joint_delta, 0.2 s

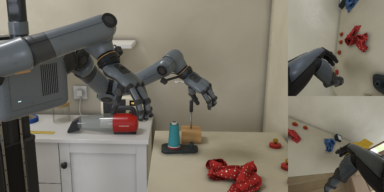R joints 88 47 -60 106 -116 93 -106, 505 25 340, 0 0 -100, 100 0 0, 96, tips 17 -13 122, 29 106 124, 6 107 125, -18 107 121. L joints -14 47 27 122 36 -77 -16, 453 563 229, 6 47 -88, -99 15 1, 50, tips 17 -14 124, 27 -80 125, 6 -80 125, -13 -40 67. Torso joints 733. Base. Camera 1125 -736 631, -58 77 -25, 80 60 -1

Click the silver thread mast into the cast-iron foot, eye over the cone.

R501500501503501502502500 L460501514519437541472499t500500500i500500500m500500500r500500499 B500500500
